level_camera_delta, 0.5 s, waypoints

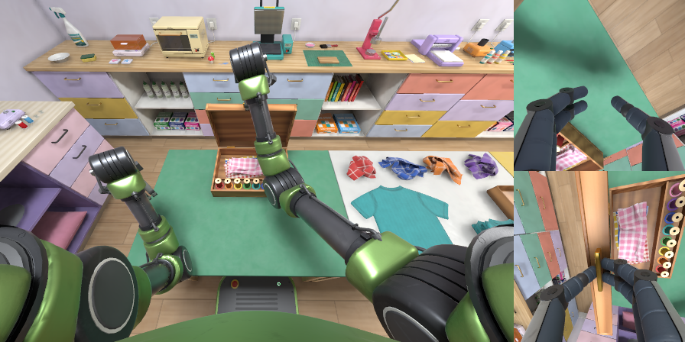R -23 402 588, 0 97 25, 1 25 -97, 3, tips 0 -10 145, 12 10 146, -12 10 146. L -401 571 307, 0 100 0, -74 0 67, 33, tips 0 26 145, 12 -25 146, -12 -24 146. Base. Head 0 55. Camera 1532, 0 82 57, 100 0 0

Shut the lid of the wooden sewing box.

R502517423526500500497t500508497i500493497m500494497 L500500500500500500501t500500500i500500500m500500500 B500500500 E500500
